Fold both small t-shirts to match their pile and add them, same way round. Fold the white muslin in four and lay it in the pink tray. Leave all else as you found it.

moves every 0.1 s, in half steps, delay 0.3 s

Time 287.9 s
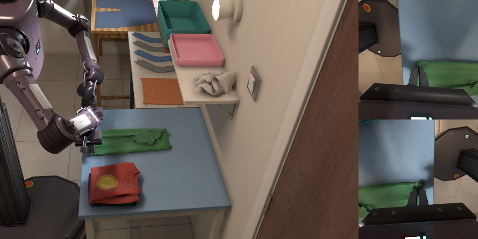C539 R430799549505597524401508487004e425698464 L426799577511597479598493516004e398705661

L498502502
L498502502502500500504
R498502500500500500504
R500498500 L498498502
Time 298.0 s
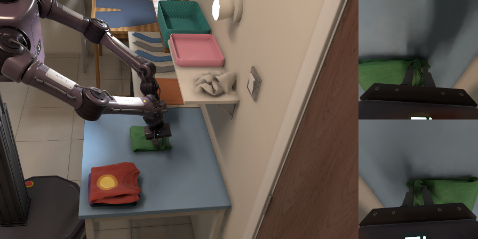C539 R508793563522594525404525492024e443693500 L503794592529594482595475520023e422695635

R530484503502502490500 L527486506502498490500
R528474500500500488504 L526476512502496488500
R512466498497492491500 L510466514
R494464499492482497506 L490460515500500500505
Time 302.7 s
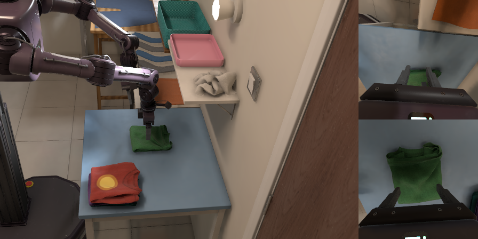C539 R489785575501600500514500401097e447678525 L473775614519596480597484518041e402687671

R498514498
R498518498
R498522498
R500522498
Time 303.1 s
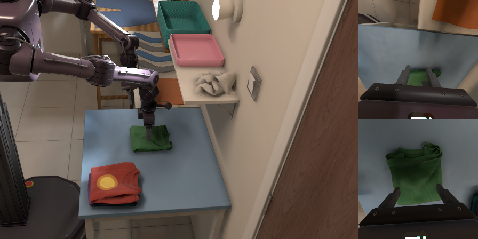C539 R490787575501600500514500401097e446679526 L473775614519596480597484518041e402687671

R498522498
R497520495
R495522495500500500497
R498518498
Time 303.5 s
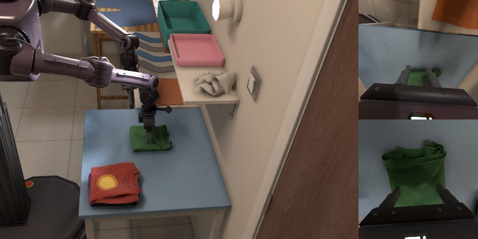C539 R490793575501600500514500401097e443683531 L473775614519596480597484518041e402687671

R496514499
R496508497500500500509
R495504495e493504507
Re502498498
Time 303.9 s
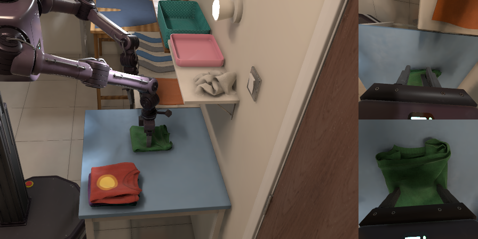C539 R490797575500600500514500401094e440687536 L472775614519596480597484518041e402687671

Le509494495
hold
hold
hold
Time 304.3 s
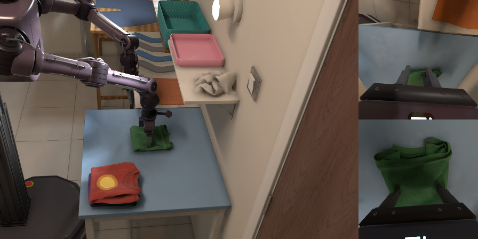C539 R490798575500600500514500401095e439687536 L473775614519596480597484518041e403686671

hold
R491500492502506500500
R489500490502512500500
R486500488500518500500
R482500485500524500500
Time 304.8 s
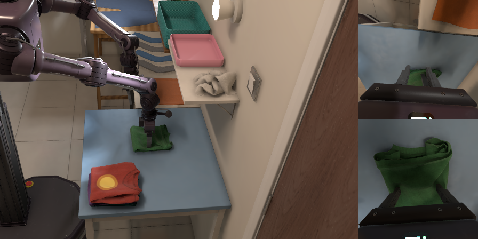C539 R490798575500600500514500401095e440687536 L472776614519596480597484518041e403686671

R482500487500526500500
R482500487500528500500
R482500487500528500500
R484500485500528500500
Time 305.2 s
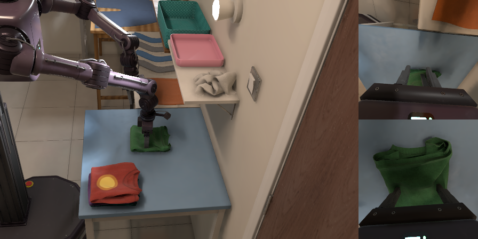C539 R488798574500600500499500400096e442686530 L473775614519596480597484518041e403686672

R484500487500528500500
R484500487500528500500
R484500487500528502500
R485500490500528502500
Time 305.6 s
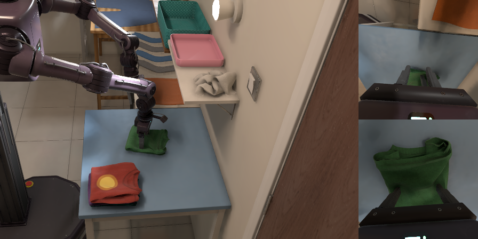C539 R486798572501600500479500402096e444686524 L472775614519596480597484518041e403686672

R485502490500528500500
R486502488500528500500
R486500488500528500500
R485500490500528500500
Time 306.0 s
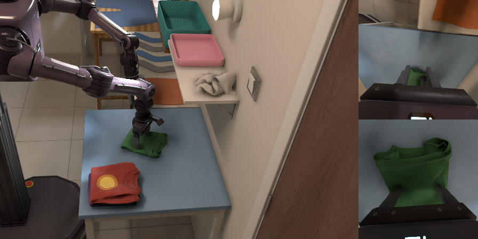C539 R484798570500600500459500409096e445687520 L473775614519596480597484518041e403686672

R485500490500528500500
R488500488500528500500
R487500490500528500500
R487502490500528500500
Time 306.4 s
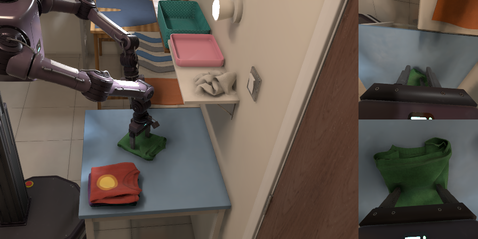C539 R481798569501600500441500419096e445689516 L472775614519596480597484518041e403686672

hold
R495500495500506500500
hold
hold
